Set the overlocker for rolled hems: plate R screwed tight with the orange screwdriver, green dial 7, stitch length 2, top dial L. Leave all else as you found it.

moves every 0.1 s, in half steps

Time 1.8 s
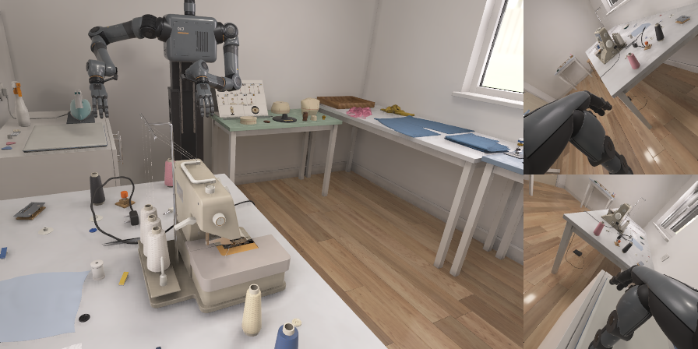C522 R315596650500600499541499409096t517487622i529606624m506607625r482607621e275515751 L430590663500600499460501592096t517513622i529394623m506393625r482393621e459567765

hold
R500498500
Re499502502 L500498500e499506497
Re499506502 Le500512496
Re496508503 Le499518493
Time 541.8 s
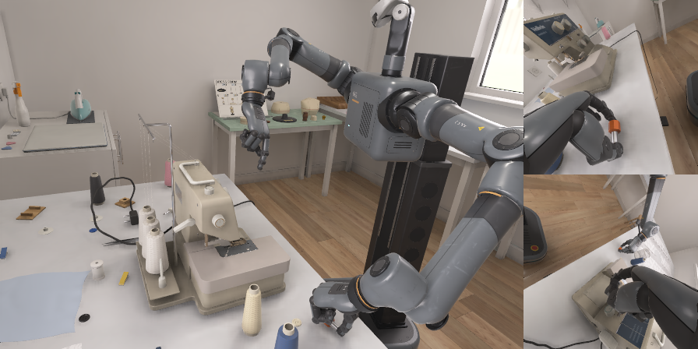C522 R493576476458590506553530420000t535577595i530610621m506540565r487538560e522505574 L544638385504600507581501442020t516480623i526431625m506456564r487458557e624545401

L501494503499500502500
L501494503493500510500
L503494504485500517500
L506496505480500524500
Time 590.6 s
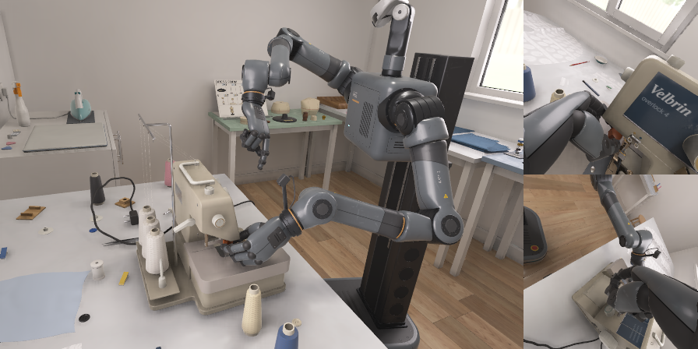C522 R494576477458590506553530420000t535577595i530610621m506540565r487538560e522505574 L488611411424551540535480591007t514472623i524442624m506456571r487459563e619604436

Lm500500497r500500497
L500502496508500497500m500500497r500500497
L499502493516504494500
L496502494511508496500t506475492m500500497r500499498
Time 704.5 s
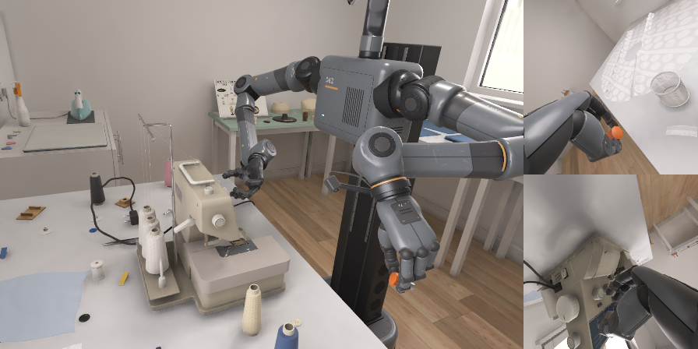C522 R482600476431481430550556434042t517517623i526576625m506576624r487540567e488548598 L563589362520598499480505598009t516475624i524443624m506454563r486457556e640541402

R466488534516468559500
R460488527516470559500
R455486520516470559500
R451484514516470559500
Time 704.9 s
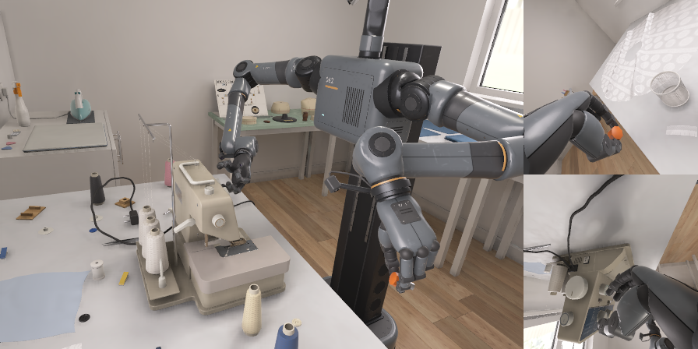C522 R476597482461466415533582452042t517517623i526576625m506576624r487540567e486535600 L564589362520598499480505598009t516475624i524443624m506454563r486457556e640541402

R449484509516470559500 L498500499
R445484503516470559500
R442482496516468559500
R440482491516468559500
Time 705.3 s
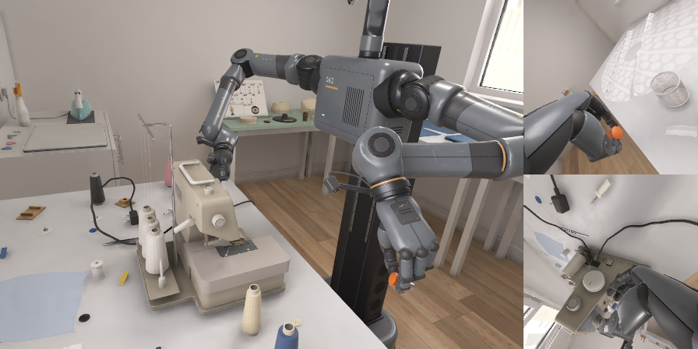C522 R465594483498467406502594467042t517517623i526576625m506576624r487540567e483524597 L563589362520598499480505598009t516475624i524443624m506454563r486457556e639541402

R437482483516470559500e479452456
R433482477518470560500e474448439
R429482468518470560500e473444423
R431480460515472556500e476448413
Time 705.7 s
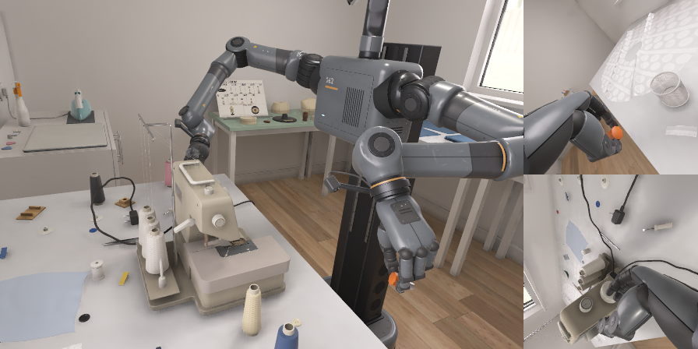C522 R452591478531485406467591474042t517517623i526576625m506576624r487540567e478514584 L563589362520598499480505598009t516475624i524443624m506454563r486457556e639541402

R451484450512478544500e481460415
R474488448508484530500e488470428
R492494465504492515500
hold
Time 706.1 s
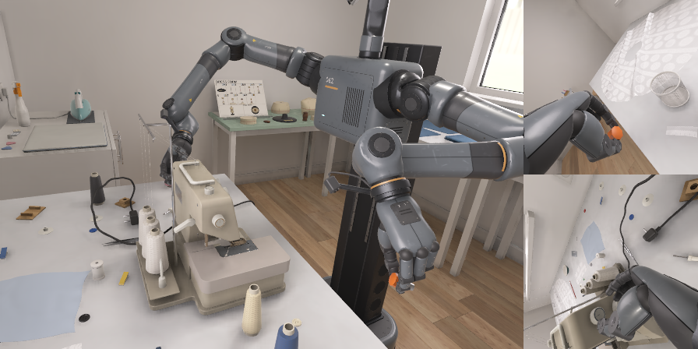C522 R446588468545500411449582474042t517517623i526576625m506576624r487540567e475508569 L563589362520598499480505598009t516475624i524443624m506454563r486457556e639541402

hold
R501500503500502500500
Lt502488497
R501500498 L500500500
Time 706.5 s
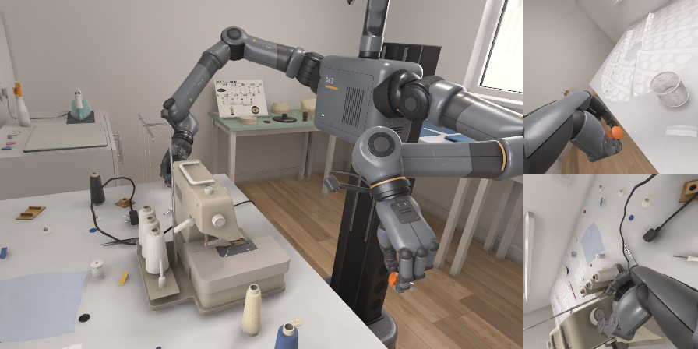C522 R446589469544500410449582475042t517517623i526576625m506576624r487540567e475508569 L563589362520598499480505598009t515475624i524443624m506454563r486457556e639541402

hold
hold
R506500492
R513500477 L502500501
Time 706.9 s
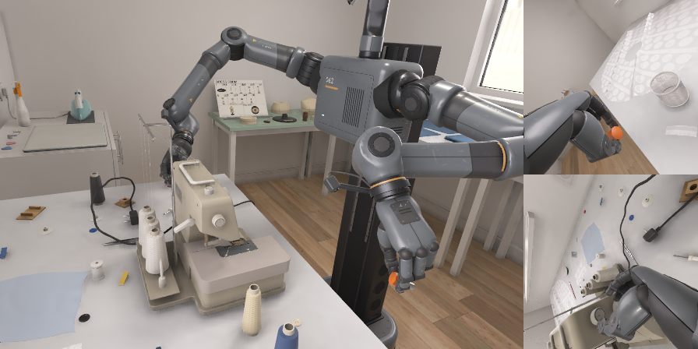C522 R446589468544500410449582475042t517517623i526576625m506576624r487540567e475508569 L563589362520598499480505598009t515474623i524443624m506454563r486457556e639541402

R522500464
R526500459
R523500467
R517502475
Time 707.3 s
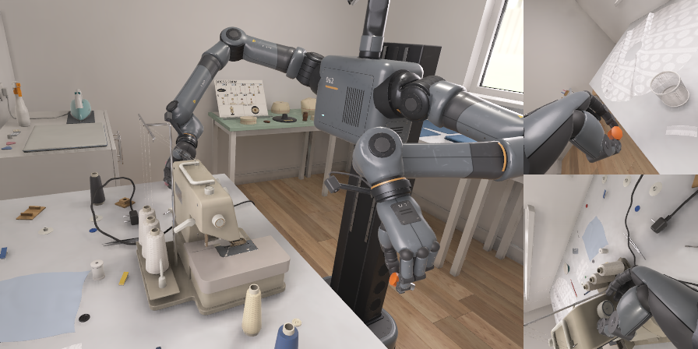C522 R451589460544500410449582475042t517517623i526576625m506576624r487540567e474508565 L563589362520598499480505598009t515474623i524443624m506454563r486457556e640541402

R509500486
hold
hold
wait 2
Rt500504500i500495500m500495500
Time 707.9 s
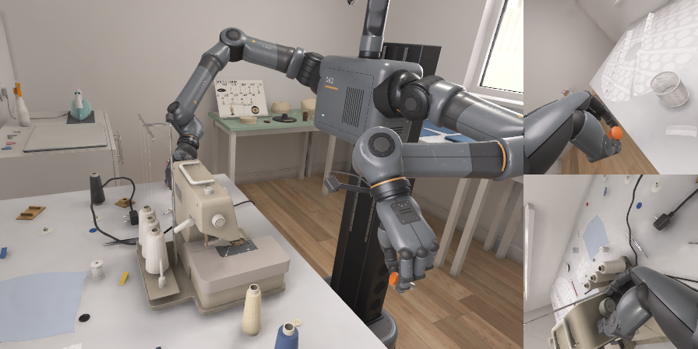C522 R452589459544500410449582475042t517518623i526576625m506576624r487540567e474509564 L563589362520598499480505598009t515474623i524443624m506454563r486457556e639541402

hold
Ri500495500m500495500
Rt500504500i500495500m500495500
Rt500504500i500495500m500495500
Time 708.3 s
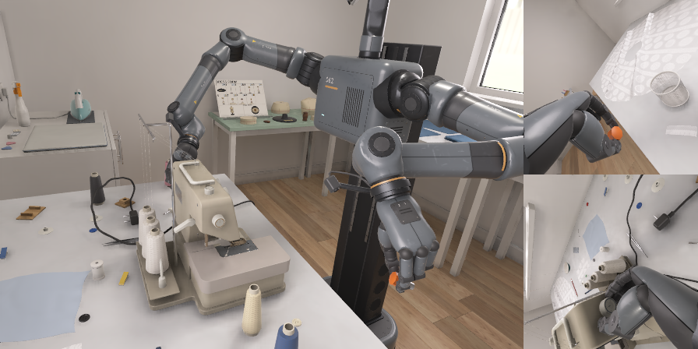C522 R452589459544500410449582475035t517520623i526571625m506571624r487540567e474508564 L563589362520598499480505598009t515474623i524443624m506454563r486457556e639541402

Rt500504500i500495500m500495500
Rt500505500i500499500m500495500
Rt500505500m500501500
Rt500505500i500501500m500501500
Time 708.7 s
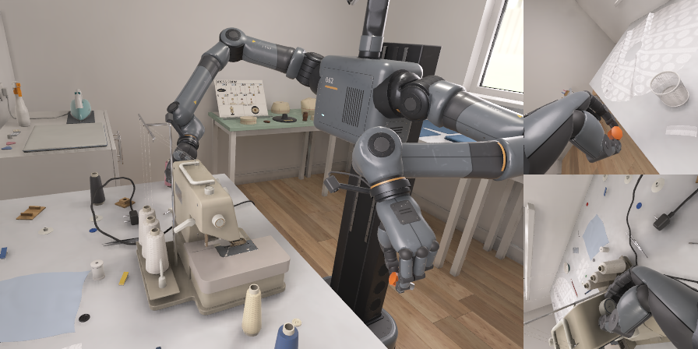C522 R452589459544500410449582475027t517524624i525568625m506567625r487540567e474509564 L563589362520598499480505598009t515474623i524443624m506454563r486457556e640541402

Rt500505500
Rt500506500
Rt500506500
Rt500502499i500498499m500499499
Rt501511497i499493499m500494498r500500499
Rt502520493i499489497m500489496r500500497
Rt503527491i499486496m500487495
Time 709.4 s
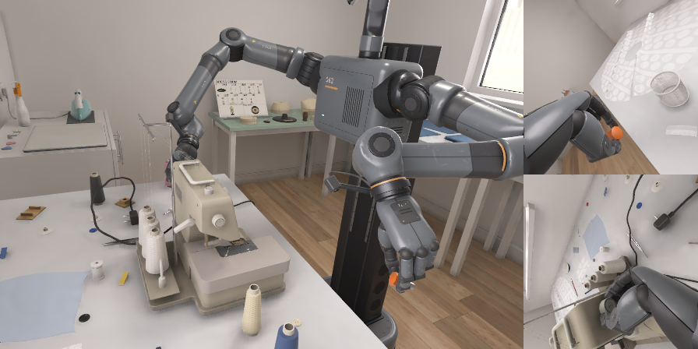C522 R452589459544499410449582474022t516528623i525567625m506566624r487540565e474509564 L563589362520598499480505598009t515474623i524443624m506454563r486457556e640541402

Rt503526491r500500497
R501500498r500500497 L498500499
Rr500500497
Rr500500497
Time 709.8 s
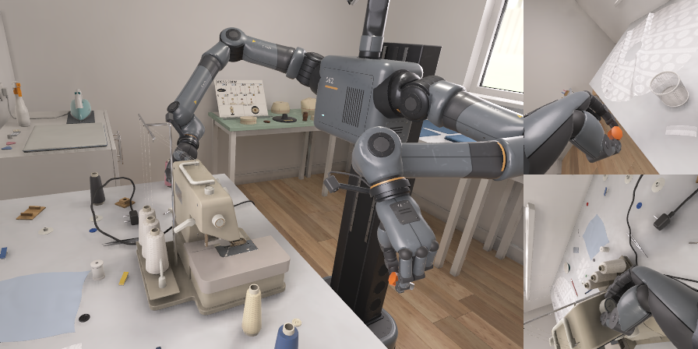C522 R452589459544499410449582474021t516529623i525567625m506566624r487540561e474508564 L563589362520598499480505598009t515474623i524443624m506454563r486457556e639541402

R500500500
Rr500501497
R501500498497500507500
R501500498490500520500
R503502499483500536500r500501499e498554546
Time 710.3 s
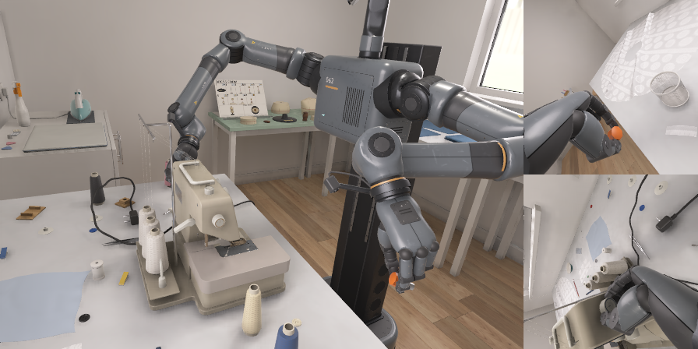C522 R452589459544499410444578472021t516529623i525567625m506566624r487541558e474511567 L563589362520598499480505598009t515474623i524443624m506454563r486457556e639541402

R504502497475498552500
R504502497471498564500
R504500495470500567500 L503500499
R504500497468500567500
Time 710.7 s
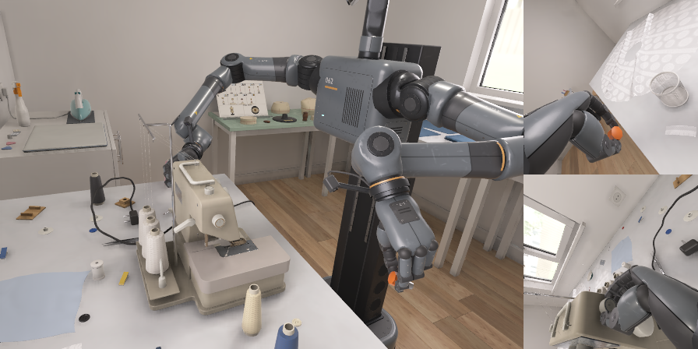C522 R452589459545500411418540459021t517529623i525567625m506566624r487542557e476533580 L563589362520598499480505598009t515474623i524443624m506454563r486457556e639542402

R504500497466500566500
R504500497469502559500
R504500497477502547500
R504500497485500531500
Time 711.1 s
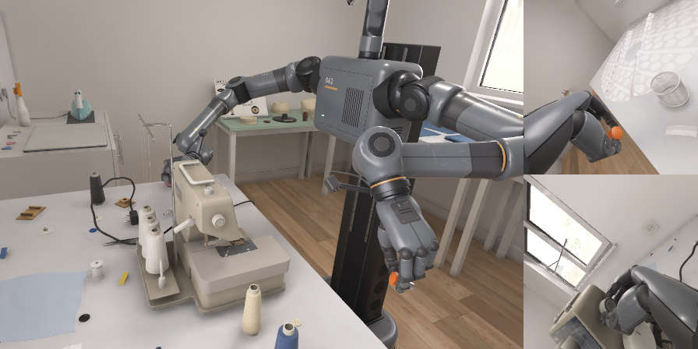C522 R452589459544500410410499456021t517529623i525567624m506566624r487542557e481551584 L563589362520598499480505598009t515474623i524443624m506454563r486457556e640542402

hold
hold
L500500500
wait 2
R504498497499500502500
hold
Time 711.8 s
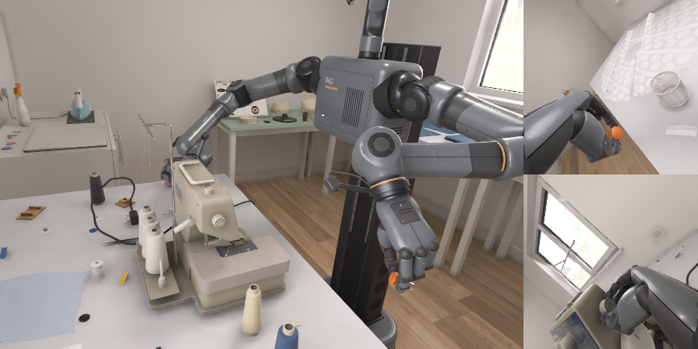C522 R452589459544500410411488456021t517529623i525567624m506566624r487542557e482553583 L563589362520598499480505598009t515474623i524443624m506454563r486457556e639542402

hold
Rt502520494i499489497m500491497r500501499
Rt501508498i500496499m500496499
Rt500499500i500501500m500501500r500499500
Rt500499500i500501500r500499501
Rt500498500i500502500m500502500
R504500497t500498500i500502500m500502500
Rt500494500i500505500m500505500r500500501
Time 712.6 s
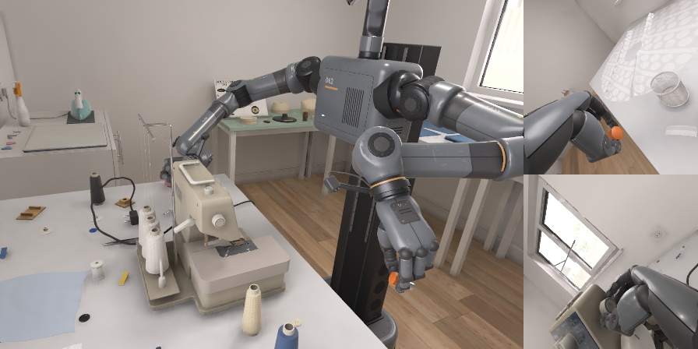C522 R452589459544500410411488456026t516526623i526570625m506569625r487542557e482553583 L563589362520598499480505598009t515474623i524443624m506454563r486457556e639542402

Rt500489500i501507500m500508500r500499505
Rt501488500i501508500m500506500r500499505
Rt501490500i501506500r500499506
Rt500493500i500505500r500499505
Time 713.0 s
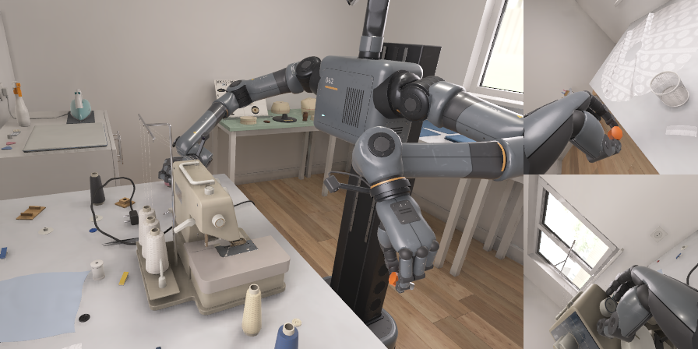C522 R452589459544500410411488456045t517515623i526578625m506576625r487541564e482553583 L563589362520598499480505598009t515474623i524443624m506454563r486457556e639542402

hold
R500500500t500500501i500501500r500500502
R494500513t500507500i500498500m500498500
R483500530t501517498i499492499m500493498r500501498
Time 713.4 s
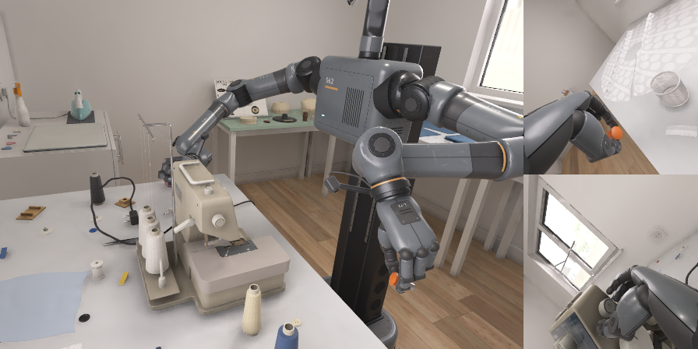C522 R451589461544500410411488456043t517517624i526578625m506575624r487540566e482553584 L563589362520598500480505598009t515474623i524443624m506454563r486457556e639542402

R478500541t501525495i499488498m500489497r500500497
R477500542t500498500i500499500m500503500r500500501
R484500528500498500500
Rm500507502 Lt504488498
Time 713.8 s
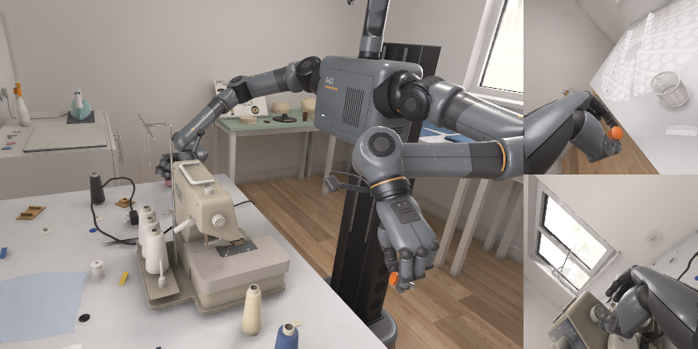C522 R447589468545500411411488455037t517521623i526575624m506575624r487540566e482550587 L563589362520598499480505598009t515474623i524443624m506454563r486457556e639542402

hold
hold
hold
hold
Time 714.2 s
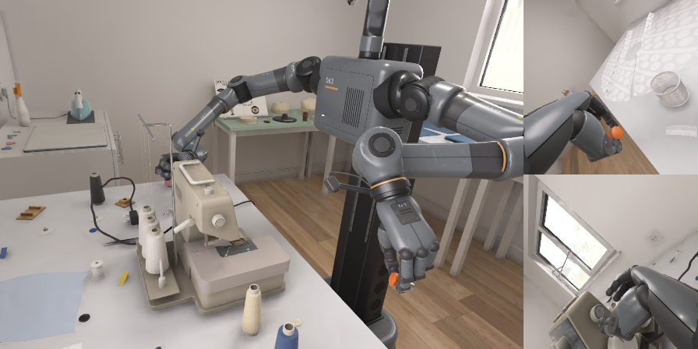C522 R447589468545500411411488455041t517518623i526575624m506576625r487540567e482550587 L563589362520598499480505598009t516475624i524443624m506454563r486457556e639542402

R509470513t500504500i500496500m500496500
R519436525498500495500
R525404526495496487500t500502500i500500501m500499500
R531382515490490475500t500510499i500497500m500496499r500500498
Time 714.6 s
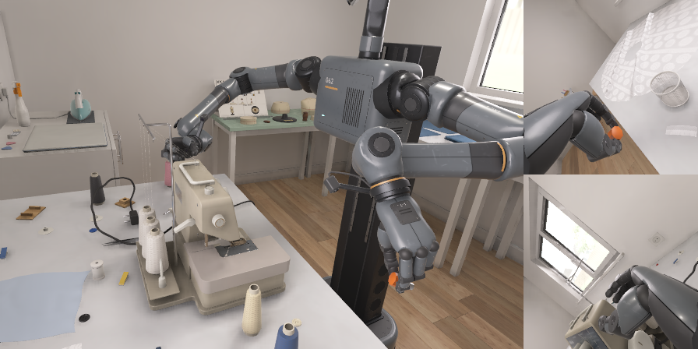C522 R451573472546495412412493454035t517522623i526573625m506573625r487540567e483542594 L563589362520598499480505598009t516475624i524443624m506454563r486457556e639542402

R529374496485486462500t500501500i500499500m500499500r500499500
R526374479483484452500t500510499i499493499m500494499r500500498 L501500498
R520376472480482446500t500496501i500499500m500501501r500500501
R517374470477482442500i500501500 L500500500
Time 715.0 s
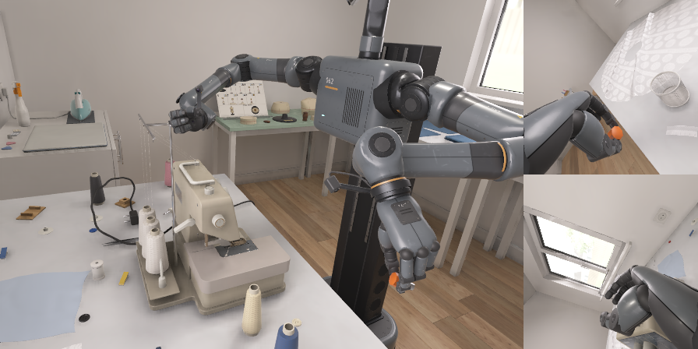C522 R457545468550466420420517443026t517526623i526569624m506570624r487540566e483530596 L563589362520598499480505598009t516475624i524443624m506454563r486457556e640542402

R512380475479484439500
R508386479479486437500m500501500
R503396484478488436500
R498400486478488436500
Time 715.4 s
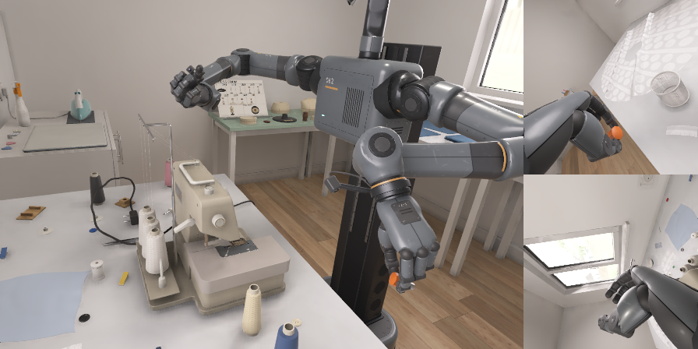C522 R458520465534434433441541431032t517522624i526571624m506571625r487540567e482525595 L564589362520598499480505598009t516475624i524443624m506454563r486457556e640542402

R496410489479488437500
R493416492480490435500
R489428495480492435500e497496492 Lt502488497
R489436495479492437500
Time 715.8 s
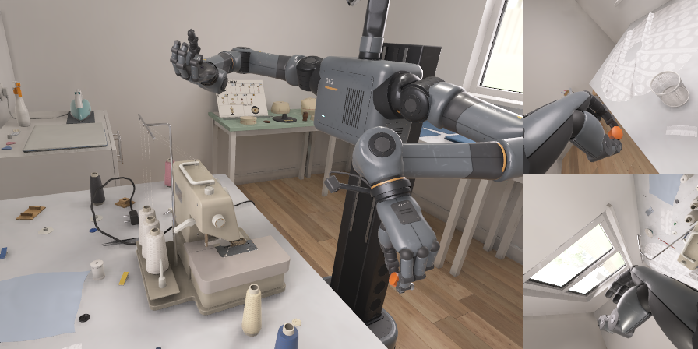C522 R455503463502416445469552420032t517522624i526571624m506571625r487540567e482523594 L564589362520598499480505598009t515475624i524443624m506454563r486457556e640542402

R487444494480494435500
R487450494479496434500 L498498499
R486460493478498436500
R485468490478498436500
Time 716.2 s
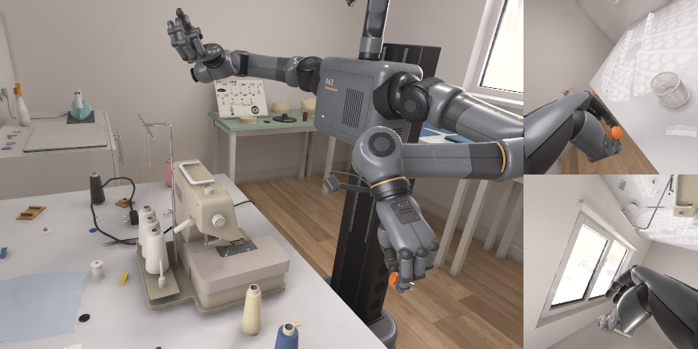C522 R451492462463417458497547412032t517522624i526571624m506571625r487540567e480526591 L563589362520598499480505598009t515475624i524443624m506454563r486457556e639542402

R484476488476500435500e486488473
R484484483477502433500
R485494481476504435500
R486504478476506435500
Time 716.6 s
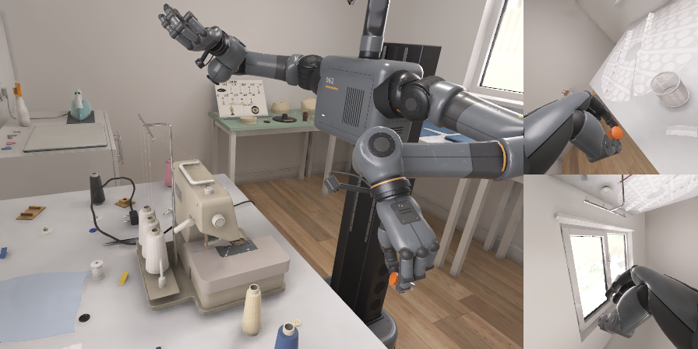C522 R446490459427438471514528405032t517522624i526571624m506571625r487540567e477524584 L563589362520598499480505598009t515475624i524443624m506454563r486457556e639541402

R488508474476508435500
R491514469475510437500
R494522466472512438500
R499528462472514438500e486512420 Le500500500
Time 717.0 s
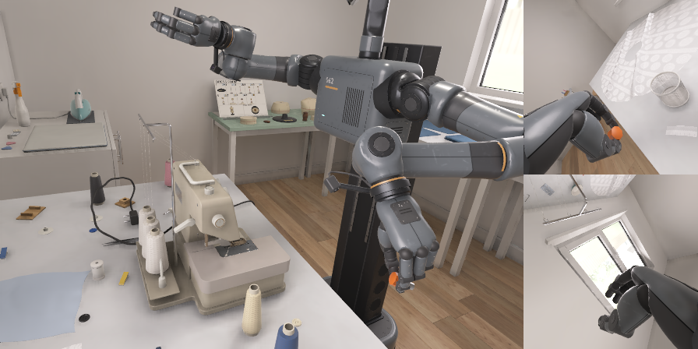C522 R444495453404475486514502401032t517522624i526571624m506571625r487540567e473525570 L563589362520598499480505598009t515475624i524443624m506454563r486457556e639541402

R500532458472518438500
R504536455473520440500
R510542452472522442500
R514546449470524443500
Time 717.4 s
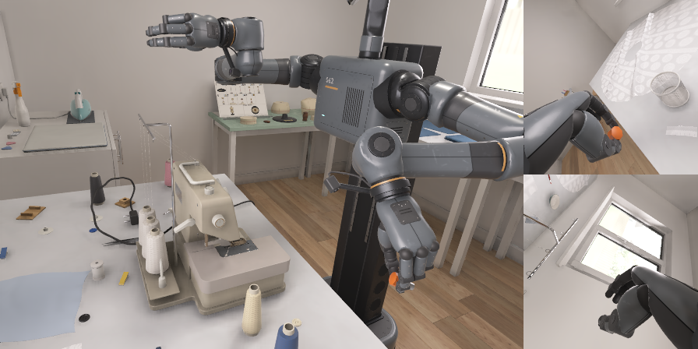C522 R445505443402518501495479402032t517522624i526571624m506571625r487540567e472529551 L563589362520598499480505598009t515475624i524443624m506454563r486457556e639541402

R519550447469526445500
R522554446471528446500
R527558444470530448500e532516411
R531558444472532448500e538514416
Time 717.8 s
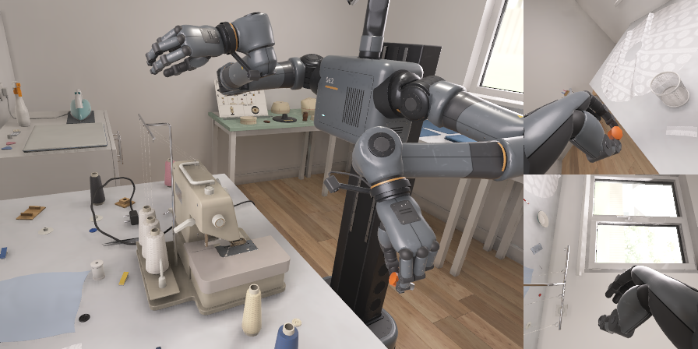C522 R450519432419557512463466413032t517522624i526571624m506571625r487540567e478534530 L563589362520598499480505598009t515475624i524443624m506454563r486457556e639541402

R536560444472532448500
R540564444471534450500
R544568446473538451500e546498433
R549570448473540451500e537478447
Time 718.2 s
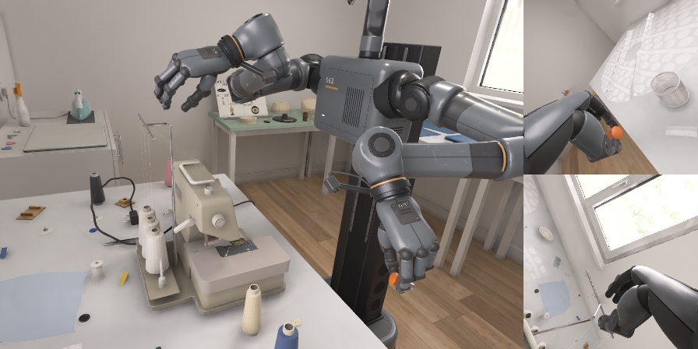C522 R460534420450585516430471434032t517522624i526571624m506571625r487540567e488536513 L563589362520598499480505598009t515475624i524443624m506454563r486457556e639541402

R552570452472542453500e533472454
R552572456473542456500e533480460
R553574459473544456500e532486466
R551576463474544457500e529490472
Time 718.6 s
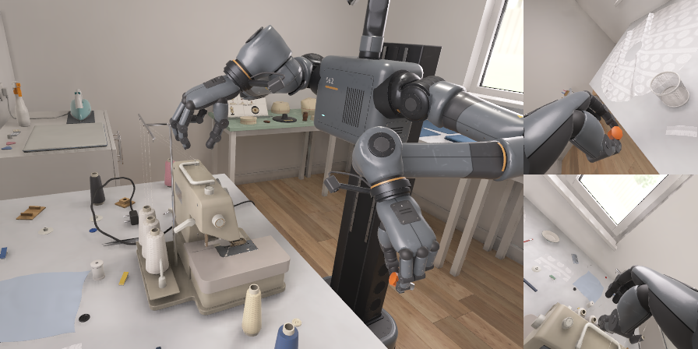C522 R473551410486599508407489465032t517522624i526571624m506571625r487540567e495532504 L563589362520598499480505598009t515475624i524443624m506454563r486457556e639541402

R540574473480534468500e516496485
R526566484485522480500e505506494
R512542493492512489500
hold
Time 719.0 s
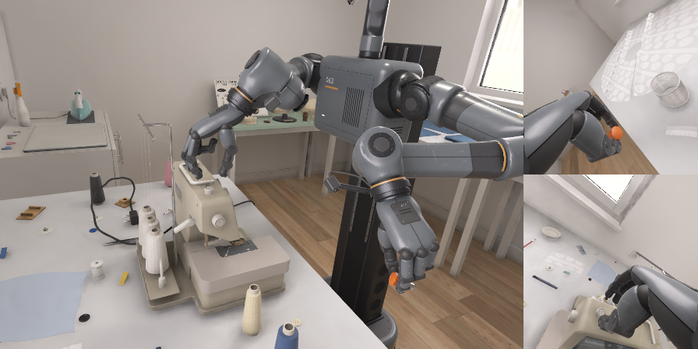C522 R478563407500600500402500480032t517522624i526571624m506571625r487540567e498532502 L563589362520598499480505598009t515475624i524443624m506454563r486457556e639541402

R500500500
hold
hold
R499516502
R500534504
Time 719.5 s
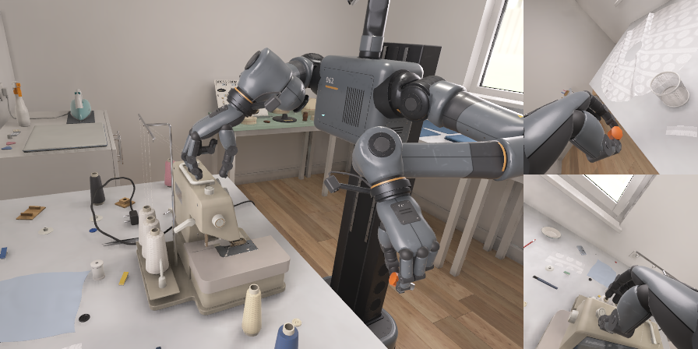C522 R478564407500600500402500480032t517522624i526571624m506571625r487540567e498533502 L563589362520598499480505598009t515475624i524443624m506454563r486457556e639541402

R500542504
R500536504
R501522503
hold
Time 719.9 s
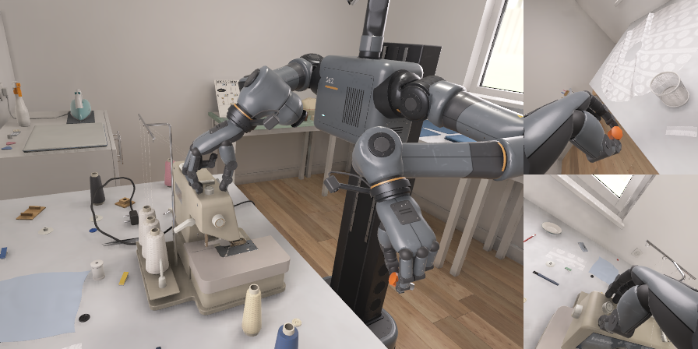C522 R478571407500600500402500480032t517522624i526571624m506571625r487540567e497537503 L563589362520598499480505598009t515475624i524443624m506454563r486457556e639541402

R500500500
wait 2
Rt500506500i500496500m500495500
hold
R502500501500502500500t500506500i500496500m500495500
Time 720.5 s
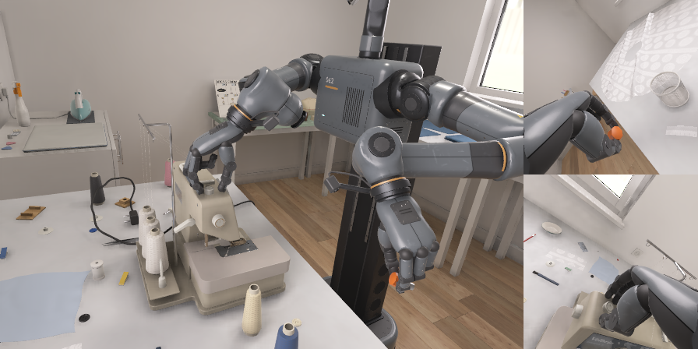C522 R478571407500600500402500480025t517526624i525568625m506568625r487540567e497537503 L563589362520598499480505598009t515475624i524443624m506454563r486457556e639541402

Rt500504500i500496500m500494500
Rt500504500i500496500m500495500
Rt500504500i500495500m500500499
Rt500505500i500495500m500501499
